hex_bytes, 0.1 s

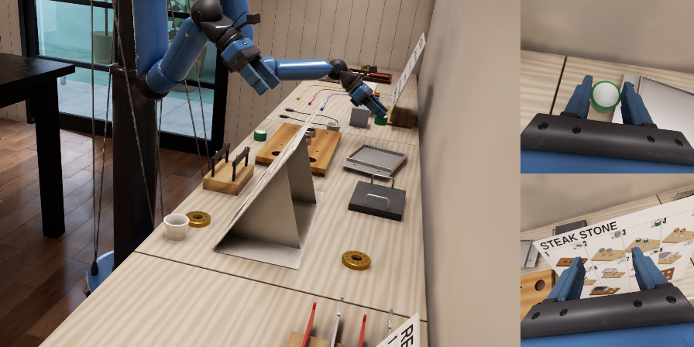R 45 282 1226, 72 64 -27, -35 0 -94, 70. L 483 471 1794, 79 56 -26, -31 0 -95, 44. Base. Camera 603, 4 38 92, 100 -10 0

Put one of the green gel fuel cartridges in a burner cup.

800800800800800800402800800800800800800A397AC762815
